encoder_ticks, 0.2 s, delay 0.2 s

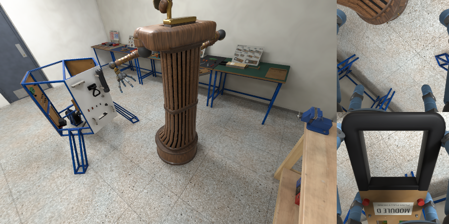R joints 99 93 -129 132 63 -60 95, 339 -507 920, 0 1 -100, 57 -82 -1, 182, tips 0 -105 179, 99 8 181, 8 97 181, -95 -7 182. L joints -30 80 109 115 -86 -99 -167, 468 343 988, -25 -33 -91, -22 93 -28, 195, tips 0 110 179, 110 0 179, 0 -110 179, -110 0 179. Torso joints 459. Base. Camera -1130 763 1759, 68 -40 -61, -55 -83 -7
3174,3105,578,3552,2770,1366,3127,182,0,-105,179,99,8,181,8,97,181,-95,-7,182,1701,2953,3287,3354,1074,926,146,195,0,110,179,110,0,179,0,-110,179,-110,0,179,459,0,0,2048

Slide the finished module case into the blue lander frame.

3166,3106,578,3562,2752,1346,3152,167,4,-75,184,64,-23,183,-23,59,181,-58,22,182,1703,2953,3287,3356,1075,925,143,195,0,110,179,110,0,179,0,-110,179,-110,0,179,460,-14,96,2109
